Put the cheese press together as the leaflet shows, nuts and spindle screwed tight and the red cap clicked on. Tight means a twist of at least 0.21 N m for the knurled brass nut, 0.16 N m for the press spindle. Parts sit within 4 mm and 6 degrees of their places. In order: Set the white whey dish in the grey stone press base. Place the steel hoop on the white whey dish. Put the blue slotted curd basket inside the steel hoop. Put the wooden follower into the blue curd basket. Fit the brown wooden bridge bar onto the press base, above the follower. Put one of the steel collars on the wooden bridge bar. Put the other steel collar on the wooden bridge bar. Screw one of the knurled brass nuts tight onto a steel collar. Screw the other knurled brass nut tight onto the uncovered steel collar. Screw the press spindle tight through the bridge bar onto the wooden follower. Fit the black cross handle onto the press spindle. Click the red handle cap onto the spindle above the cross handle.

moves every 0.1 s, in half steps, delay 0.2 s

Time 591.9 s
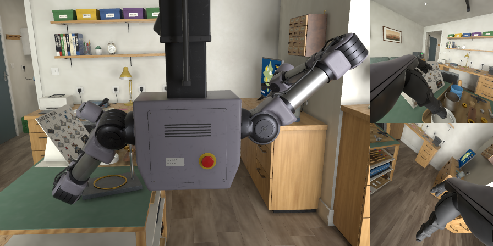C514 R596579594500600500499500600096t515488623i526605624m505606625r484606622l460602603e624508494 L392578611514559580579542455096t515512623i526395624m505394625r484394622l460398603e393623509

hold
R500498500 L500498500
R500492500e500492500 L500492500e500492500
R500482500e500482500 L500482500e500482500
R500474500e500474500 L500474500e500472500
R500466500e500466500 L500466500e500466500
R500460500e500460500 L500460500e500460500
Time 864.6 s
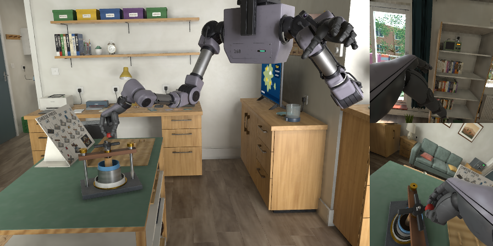C514 R416591577494598484403498525013t515534623i522562625m505562625r488543555l472540550e503559632 L589502460440559445465542584096t515512623i526395624m505394625r484394622l460398603e651548541

R492514466504500498500
R495514480
R499516494
R499514498501500502500
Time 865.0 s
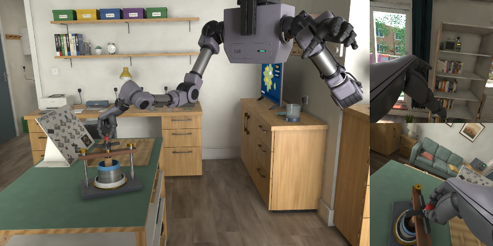C514 R415593571495599486403498525013t515534623i522562625m505562625r488543555l472540550e502555626 L589502460440559445465542584096t515512623i526395624m505394625r484394622l460398603e651548541

hold
hold
R498500501
hold
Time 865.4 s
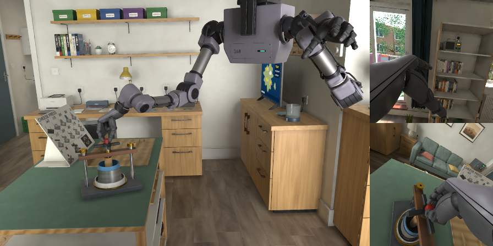C514 R414595571494599487403498525013t515534623i522562625m505562625r488543555l472540550e502555626 L589502460440559445465542584096t515512623i526395624m505394625r484394622l460398603e651548541

hold
R500504500
R500510500
R500514500
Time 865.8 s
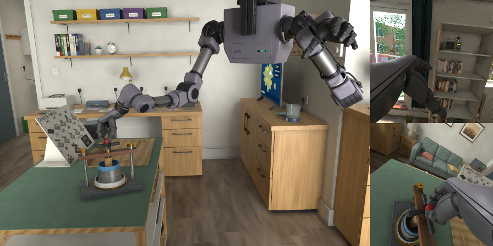C514 R414595571494599487403498525013t515534623i522562625m505562625r488543555l472540550e502555626 L589502460440559445465542584096t515512623i526395624m505394625r484394622l460398603e651548541

R500516500
R501520502
R501524502
hold
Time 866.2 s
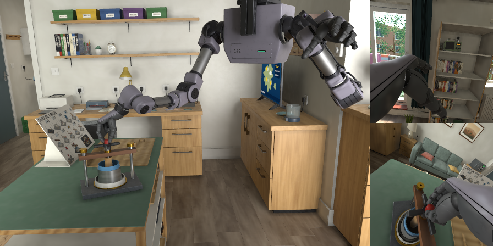C514 R414596571493599487403497525013t515533623i522560624m505561624r488543555l472540550e502555626 L589502460440559445465542584096t515512623i526395624m505394625r484394622l460398603e651548541

Rt504531486i499487495m500486494
R504512503
R504504503
R503498501
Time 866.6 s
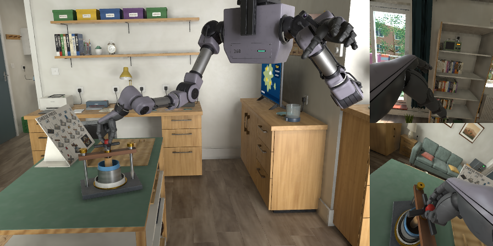C514 R414597571493599486403497525013t514532623i522559624m505560623r488543555l472540550e502555626 L589502460440559445465542584096t515512623i526395624m505394625r484394622l460398603e651548541

R501492502
R501492502
hold
hold
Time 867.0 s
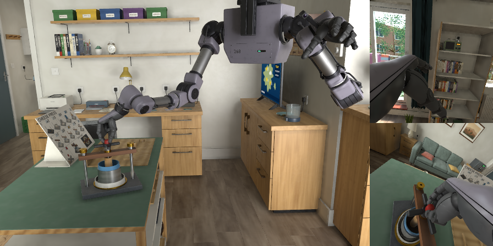C514 R414596571494599487403498525013t514533623i522560624m505561625r488543555l472540550e502555626 L589502460440559445465542584096t515512623i526395624m505394625r484394622l460398603e651548541

Rt502515495i499492498m500492497
Rt500499500i500499500m500499500
Ri500500499m500501500
Ri500500499
R500496500t500500499i500500499m500501499
Ri500501500
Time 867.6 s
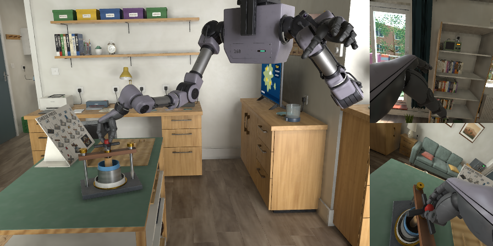C514 R414596571494599487403497525016t515531624i522562625m505563625r488543555l472540550e502555626 L589502460440559445465542584096t515512623i526395624m505394625r484394622l460398603e651548541

Rt500496500i500504500m500505500r500500501
Rt500491501i501509501m500508501r500498505l500499504
Rt500492501i501507501m500506501r500497506l501498506
Rt500496501r500498507l501498506
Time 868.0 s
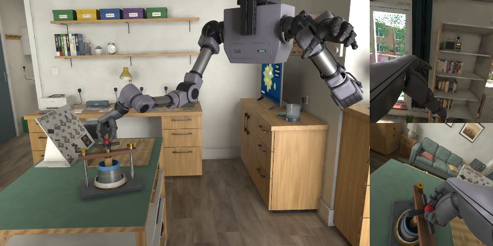C514 R414595571494599487403497525020t515529623i522564625m505565625r488543556l472540550e502555626 L589502460440559445465542584096t515512623i526395624m505394625r484394622l460398603e651548541

Rr500499505l500499504
Rr500500504l500500503
Rl500500502
hold
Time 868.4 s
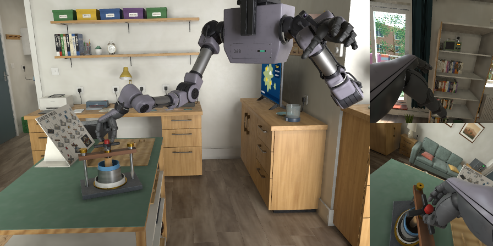C514 R414595571494599487403497525034t515522624i523571626m505571625r489540564l473538558e502555626 L589502460440559445465542584096t515512623i526395624m505394625r484394622l460398603e651548541

hold
R500476500
R506452504499500503500t500499500i500501500m500502500
R528436522495500512500t500495500i500505500m500505500
R558442541493502517500t500492500i501508500m500508500
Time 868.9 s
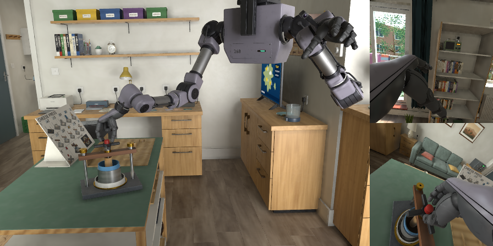C514 R415594571494599487403497525034t515522624i523571626m505571625r489540566l473538559e502555626 L589502460440559446465542584096t515512623i526395624m505394625r484394622l460398603e651548541

R578450555492502520500t500490500i501510500m500510500
R582452558490502520500t500489500i501510500m500511500
R584458561491500522500t500490500i501510500m500510500
R583468560491500522500
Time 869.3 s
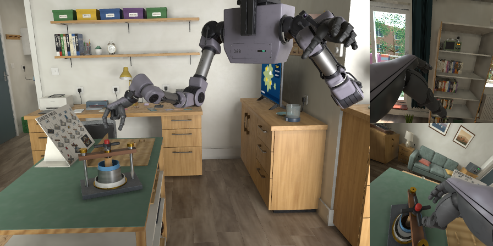C514 R423581577484597482404488526050t515515625i523580626m505579626r489540566l473538559e512563634 L589502460440559446465542584096t515512623i526395624m505394625r484394622l460398603e651548541

R561496543493500517500
R538520528493502512500
R517522512
R508512503499500503500
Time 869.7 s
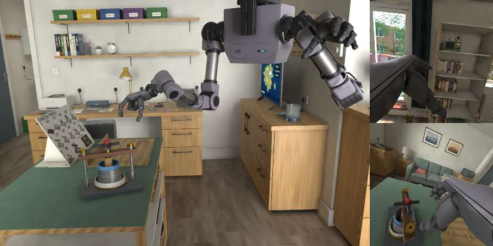C514 R439575589470592476407476527069t515505625i524589626m505589626r489540566l473538559e530570645 L589502460440559446465542584096t515512623i526395624m505394625r484394622l460398603e651547541

hold
R500500500
hold
hold
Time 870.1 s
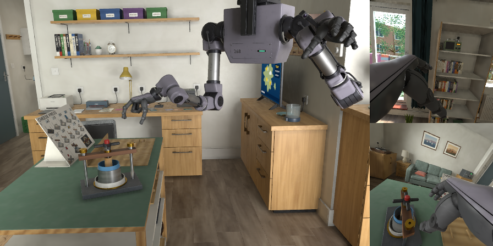C514 R441578590466591475408474528069t515505625i524589626m505589626r489540566l473538559e535571648 L589502460440559445465542584096t515512623i526395624m505394625r484394622l460398603e651548541

hold
hold
hold
hold
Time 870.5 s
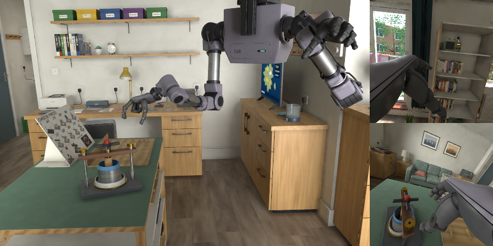C514 R441578590467591475408474528069t515505625i524589626m505589626r489540566l473538559e535571648 L589502460440559445465542584096t515512623i526395624m505394625r484394622l460398603e651548541

hold
hold
hold
hold
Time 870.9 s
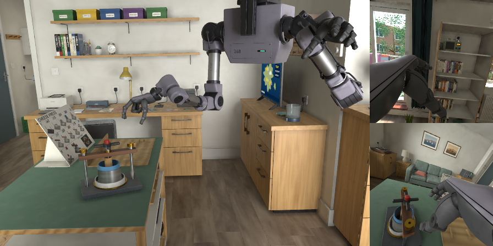C514 R441578590467591475408474528069t515505625i524589626m505589626r489540566l473538559e535571648 L589502460440559445465542584096t515512623i526395624m505394625r484394622l460398603e651548541

done
